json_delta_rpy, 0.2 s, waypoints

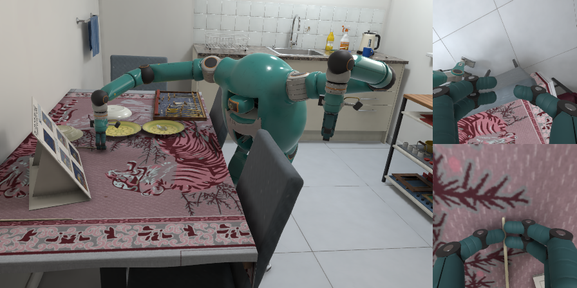R 570 -451 3, 0 -1 -100, 67 74 -1, 0, tips 0 -9 129, 12 7 130, -12 7 130. L 401 498 289, 0 0 -100, 94 34 0, 21, tips 0 20 130, 12 -18 130, -12 -18 130. Base. Camera 1455 888 690, -73 -57 -38, -63 77 6

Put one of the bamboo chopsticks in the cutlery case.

{"right": {"position": {"x": -23.8, "y": 21.5, "z": 1.0}, "rotation": {"roll": 0.3, "pitch": 0.2, "yaw": 0.0}, "thumb": {"thumb_x": 0.0, "thumb_y": 2.5, "thumb_z": -2.1}, "index": {"index_x": 0.0, "index_y": -1.9, "index_z": -0.9}, "middle": {"middle_x": 0.0, "middle_y": -2.5, "middle_z": -1.8}}, "left": {"position": {"x": 0.0, "y": 0.1, "z": 0.0}, "thumb": {"thumb_x": 0.0, "thumb_y": 0.5, "thumb_z": 0.0}, "index": {"index_x": 0.0, "index_y": -0.1, "index_z": -0.1}, "middle": {"middle_x": 0.0, "middle_y": -0.1, "middle_z": -0.1}}, "base": {"forward": -0.1, "left": 0.0, "turn_left": 0.0}}
